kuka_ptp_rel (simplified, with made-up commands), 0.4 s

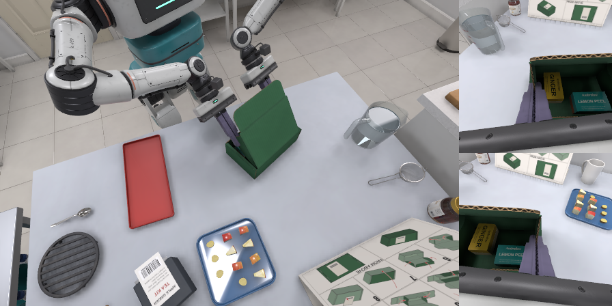R joints 95 27 -114 118 -146 77 112, 536 -88 885, 73 -1 -68, -7 -100 -6, 2. L joints 104 27 -125 120 -144 72 120, 534 116 885, 73 3 -68, 10 -99 6, 2. Torso joints 334. Base. Camera 800 -339 1496, -36 29 -88, 68 73 -4

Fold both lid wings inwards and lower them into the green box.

R: PTP_REL {A1 -5.01, A2 -1.32, A3 -5.31, A4 2.29, A5 -16.20, A6 5.59, A7 7.56}
R: GRIP(0.0)
L: PTP_REL {A1 -5.97, A2 -2.20, A3 -4.13, A4 2.06, A5 -15.40, A6 8.40, A7 8.34}
L: GRIP(0.0)
